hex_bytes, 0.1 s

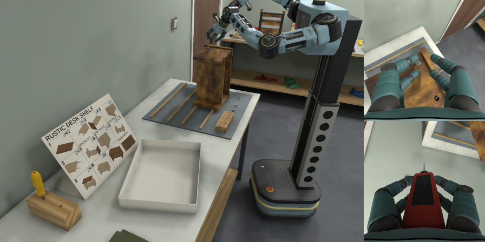R 314 355 2015, -74 67 8, -11 0 -99, 35, tips 19 -27 129, 19 24 129, -19 25 130, -19 -24 130. L 186 456 1708, -34 77 54, 82 -4 57, 22, tips 19 19 131, 19 -19 131, -19 -19 131, -19 19 131. Base. Camera 869, 0 52 86, 100 -1 0

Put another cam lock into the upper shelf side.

8008067FB800800800D2980080080080080080080080080080080080073D89576B800800800CE5800800800800800800800800800800800800800800800
